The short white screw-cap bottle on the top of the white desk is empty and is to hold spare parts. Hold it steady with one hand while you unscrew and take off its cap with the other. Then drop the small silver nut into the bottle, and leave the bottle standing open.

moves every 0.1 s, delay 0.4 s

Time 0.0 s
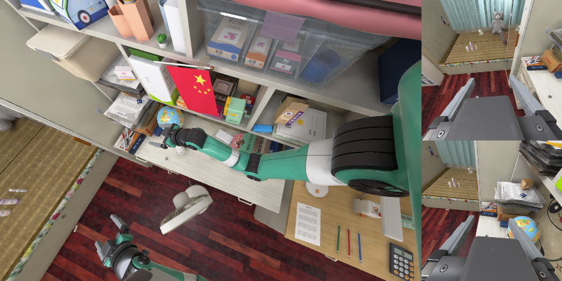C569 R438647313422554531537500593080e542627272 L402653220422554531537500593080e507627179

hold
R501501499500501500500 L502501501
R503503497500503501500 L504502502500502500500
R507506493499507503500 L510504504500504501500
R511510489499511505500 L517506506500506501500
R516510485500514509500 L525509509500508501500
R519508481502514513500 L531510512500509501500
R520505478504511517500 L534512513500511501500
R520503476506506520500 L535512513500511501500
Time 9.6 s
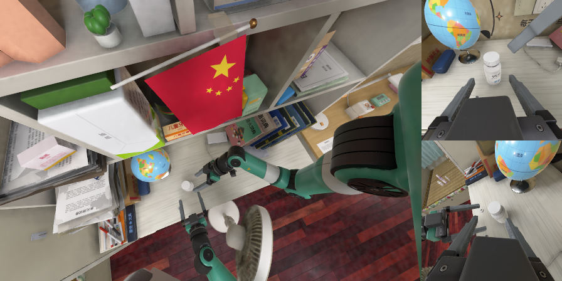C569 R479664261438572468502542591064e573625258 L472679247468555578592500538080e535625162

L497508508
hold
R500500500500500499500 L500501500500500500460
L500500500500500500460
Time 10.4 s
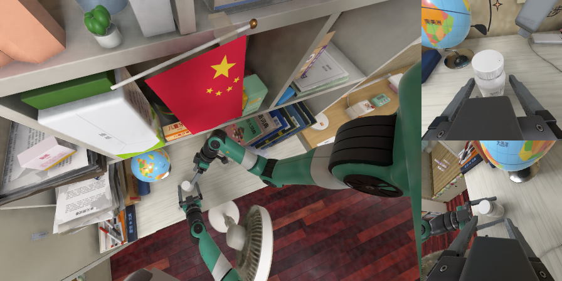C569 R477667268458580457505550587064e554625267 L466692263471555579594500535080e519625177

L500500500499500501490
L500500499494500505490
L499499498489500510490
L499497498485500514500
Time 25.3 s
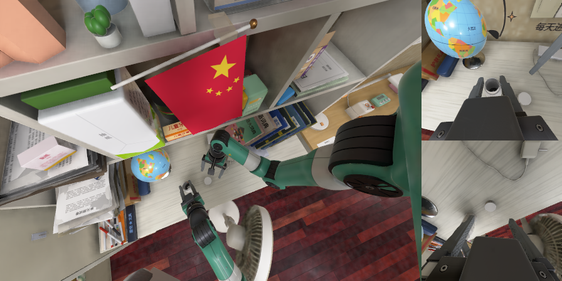C569 R498674273486593467593500462080e557626265 L467670260460567562585501553036e525626171

L518465471506500504538
L513475480505500503500
L506486490
hold
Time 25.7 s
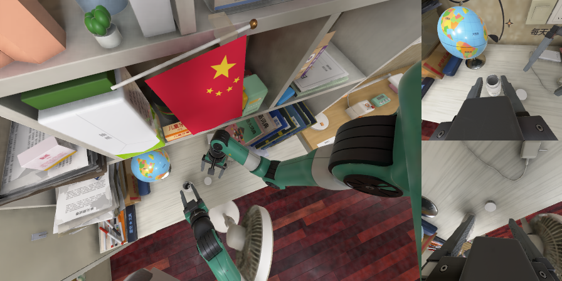C569 R498674273486593467593500462080e557626265 L471662253458563565585501553048e529626164

hold
hold
hold
hold
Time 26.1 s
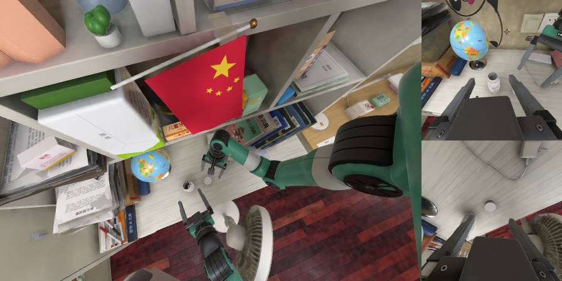C569 R498674273486593467593500462080e557626265 L475654247457559568585501553079e536624155

hold
hold
hold
hold
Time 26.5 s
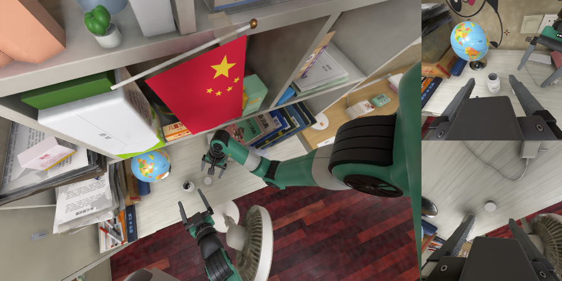C569 R498674273486593467593500462080e557626265 L475654247457558569585501553079e536624155

hold
hold
hold
hold
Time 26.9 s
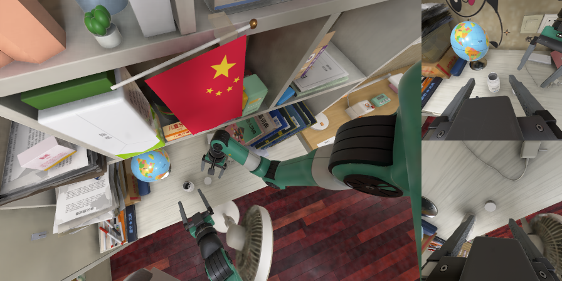C569 R498674273486593467593500462080e557626265 L475654247457558569585501553079e536624155

done
